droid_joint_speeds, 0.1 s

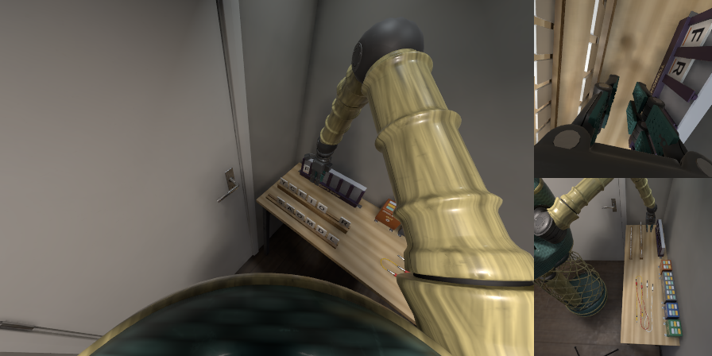R joints 113 -2 -3 86 8 -27 124, 821 -228 924, 1 0 -100, 76 -65 1, 24. Torso joints 845. Base. Head 2 48. Camera 130 2 1692, 67 2 -74, 3 -100 0

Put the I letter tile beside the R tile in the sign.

[0.06, -0.03, 0.06, 0.50, 0.06, 0.44, -0.03, 0.79, 0.000, 0.000, 0.000, 0.00, 0.00, 0.00]
